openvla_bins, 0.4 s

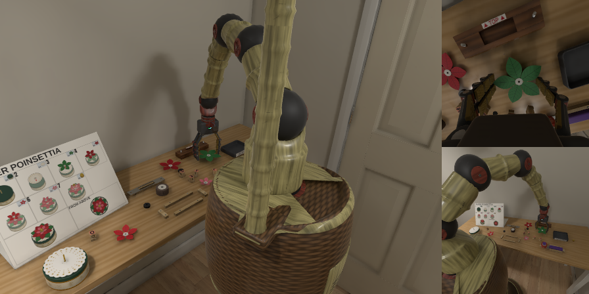R -67 34 1564, -4 88 47, 89 -18 42, 98. Camera 1612, 4 -88 -47

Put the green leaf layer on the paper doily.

129 115 121 128 128 128 171
